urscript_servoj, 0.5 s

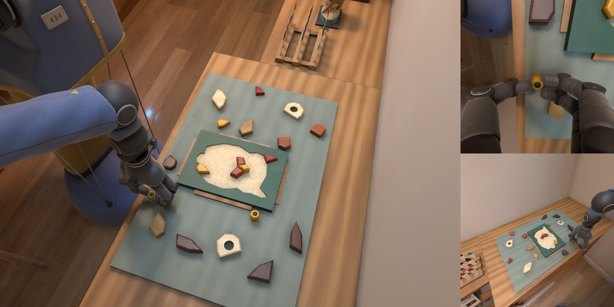R joints 115 52 -120 129 -73 6 154, 586 -288 37, 0 0 -100, 98 17 0, 12, tips 0 -19 159, 15 15 161, -15 16 160. Torso joints 611. Base. Camera 980 -578 893, -26 49 -83, 88 47 0
servoj([2.0098, 0.9119, -2.0915, 2.2546, -1.2784, 0.1007, 2.6852])
rq_move(235)
set_thumb([0.000, -0.019, 0.159])
set_index([0.015, 0.015, 0.161])
set_middle([-0.015, 0.016, 0.160])
set_torso([0.611])
set_base([0.000, 0.000, 0.0000])

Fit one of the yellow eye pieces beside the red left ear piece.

servoj([2.0354, 0.9101, -2.0990, 2.2589, -1.2787, 0.1195, 2.6889])
rq_move(255)
set_thumb([0.000, -0.008, 0.153])
set_index([0.015, 0.006, 0.156])
set_middle([-0.015, 0.007, 0.155])
set_base([0.000, 0.000, 0.0002])
